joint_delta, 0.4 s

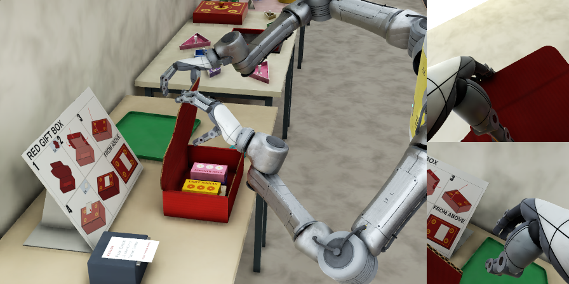R joints 88 56 -104 92 17 -24 113, 815 -141 206, 32 31 -89, 92 10 37, 46, tips 13 20 134, 24 82 135, 7 82 135, -11 83 131. L joints 28 37 -40 107 -59 -37 96, 696 118 253, 92 -23 -33, -32 8 -95, 104, tips 9 10 133, 25 -125 129, 6 -116 135, -11 -118 130. Torso joints 669. Base. Camera 343 1422 895, 20 -86 -46, -98 -22 0

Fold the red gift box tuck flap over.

R502499499499502501499499t500500500i500500500m500500500r500500500 L446486499477399520573496i499525509m500505501r500508503 T499 B500500500
